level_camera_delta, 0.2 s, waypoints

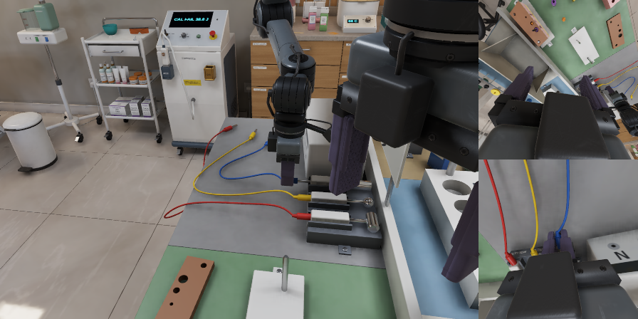R 94 488 655, 0 100 0, 16 0 99, 13. L 111 181 196, 0 100 0, -51 0 86, 94. Base. Camera 540, -2 55 83, 100 4 0

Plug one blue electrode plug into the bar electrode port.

R505500499500500500494 B500500500
